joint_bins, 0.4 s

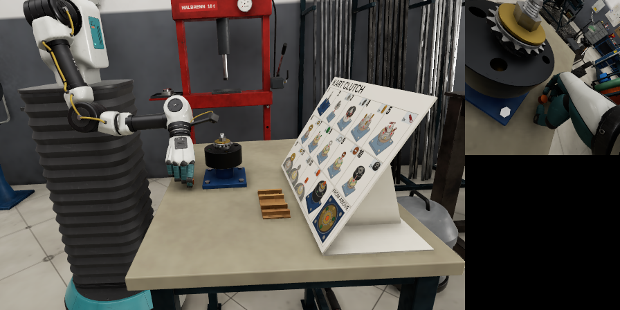R joints 12 12 80 -25 -86 80, 436 -419 847, -1 0 -100, 15 -99 0, 14, tips 17 26 107, 17 68 108, 6 43 74, -10 40 66, -21 39 60. Torso joints 443. Base. Camera 577 -1162 1185, -2 95 -32, 100 0 -5

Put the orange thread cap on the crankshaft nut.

128 128 128 128 128 128 15 128 129 128 129 124 128 128 128 128 128 128 128 128 128 128 128 128 128 128
